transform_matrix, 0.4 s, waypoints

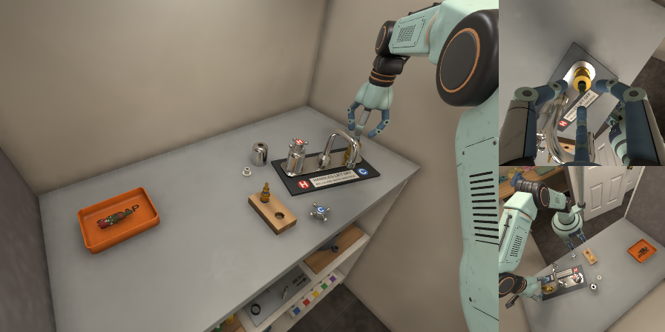R 418 -415 113, 0 0 -100, -98 18 0, 50, tips 0 -33 147, 28 16 147, -29 16 146. Base. Camera 122 237 490, 60 -48 -64, -59 -80 5
matrix: -0.185 -0.983 -0.001 0.418 -0.983 0.185 0.004 -0.415 -0.003 0.001 -1.000 0.113; gripper: 0.050; thumb: 0.000 -0.033 0.147; index: 0.028 0.016 0.147; middle: -0.029 0.016 0.146
base: 0.000 0.000 0.000

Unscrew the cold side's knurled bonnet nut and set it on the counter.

matrix: -0.185 -0.983 0.000 0.418 -0.983 0.185 0.003 -0.415 -0.003 0.000 -1.000 0.073; gripper: 0.048; thumb: 0.000 -0.030 0.147; index: 0.026 0.015 0.147; middle: -0.027 0.015 0.146
